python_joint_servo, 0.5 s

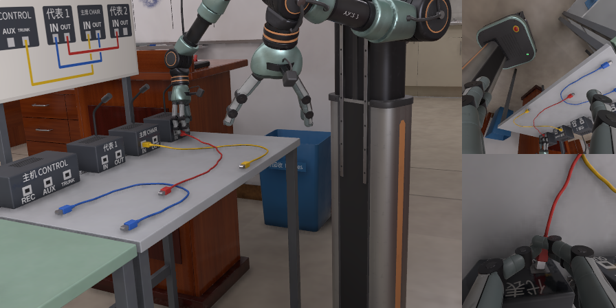R joints -30 49 43 104 -49 -107, 100 -622 819, 10 21 -97, 77 60 21, 0, tips 0 -5 142, 12 -1 141, -12 19 148. L joints -14 1 120 24 -108 165, 315 157 999, -7 -36 -93, 93 -36 7, 126, tips 0 75 145, 12 -74 147, -12 -74 147. Torso joints 932. Base. Camera 888 946 1194, -51 -82 -26, -84 54 -6
right.servo_j([-0.522, 0.859, 0.746, 1.813, -0.863, -1.875])
right.gripper.move(0.000)
right.move_thumb(0.000, -0.005, 0.142)
right.move_index(0.012, -0.001, 0.141)
right.move_middle(-0.012, 0.019, 0.148)
left.servo_j([-0.251, 0.022, 2.087, 0.412, -1.885, 2.882])
left.gripper.move(0.126)
left.move_thumb(0.000, 0.075, 0.145)
left.move_index(0.012, -0.074, 0.147)
left.move_middle(-0.012, -0.074, 0.147)
torso.move(0.932)
base.move(0.000, 0.000, 0.000)

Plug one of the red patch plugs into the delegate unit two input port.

right.servo_j([-0.578, 0.867, 0.819, 1.811, -0.827, -1.828])
right.move_thumb(0.000, 0.018, 0.128)
right.move_index(0.012, -0.011, 0.135)
right.move_middle(-0.012, -0.012, 0.133)
left.servo_j([-0.251, 0.024, 2.087, 0.416, -1.884, 2.884])
